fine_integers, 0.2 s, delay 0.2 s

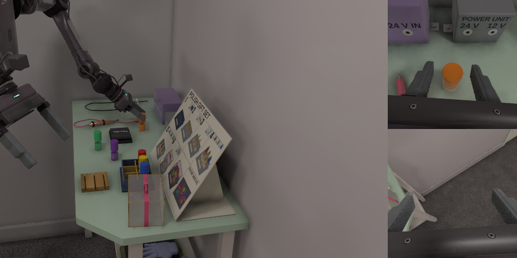R 407 -400 369, 67 -13 -73, -19 -98 0, 110. L 441 479 73, 74 16 -65, 21 -98 0, 52. Base. Camera 701 -1079 741, -2 91 -42, 100 5 6
40700,-39994,36860,28494,-2731,11193,11000,44052,47865,7305,-27583,-2951,-12649,5177,0,0,0

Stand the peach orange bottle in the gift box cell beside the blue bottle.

40741,-39966,36853,28494,-2732,11205,11000,44029,47796,7250,-27601,-3002,-12633,2670,-5,2,0
